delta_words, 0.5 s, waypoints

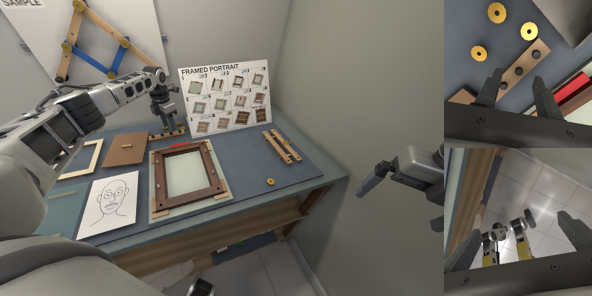R 346 302 147, 0 100 0, 83 0 -56, 110. L -228 413 561, 1 100 -1, 74 -1 -67, 44. Base. Head 21 44. Camera 479, 0 70 72, 100 0 0

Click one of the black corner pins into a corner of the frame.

L right 1 down 13 near 1 tipaway 1 tipleft 1 close 13 B500500500
